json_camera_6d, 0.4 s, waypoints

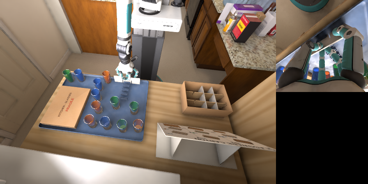R -79 -105 896, -1 56 83, -13 82 -56, 9, tips 0 -9 146, 55 -18 147, 9 12 146, -8 12 146, -54 -18 147. Base. Camera 1552, 2 -56 -83
{"arm": {"position": [-0.079, -0.105, 0.896], "rotation": [0.992, 0.112, -0.058, -0.125, 0.820, -0.558], "gripper": 0.009, "thumb": [0.000, -0.009, 0.146], "index": [0.055, -0.018, 0.147], "middle": [0.009, 0.012, 0.146], "ring": [-0.008, 0.012, 0.146], "little": [-0.054, -0.018, 0.147]}, "base": [0.000, 0.000, 0.000]}

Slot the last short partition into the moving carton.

{"arm": {"position": [-0.080, -0.106, 0.896], "rotation": [0.992, 0.112, -0.052, -0.122, 0.821, -0.558], "gripper": 0.000, "thumb": [0.000, 0.000, 0.142], "index": [0.055, -0.018, 0.147], "middle": [0.004, 0.005, 0.142], "ring": [-0.002, 0.004, 0.142], "little": [-0.055, -0.018, 0.147]}, "base": [0.000, 0.000, 0.000]}
